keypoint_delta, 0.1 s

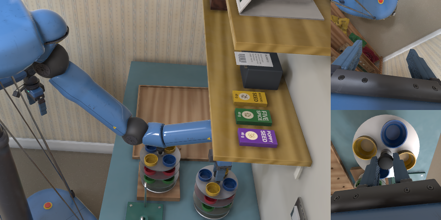R 239 1053 878, 0 100 0, 8 0 -100, 30. L -551 1179 1357, 1 100 0, -70 0 72, 94. Base. Camera 2085, 3 65 76, 100 -5 0

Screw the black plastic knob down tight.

R500500500499501515502501485 L500500500
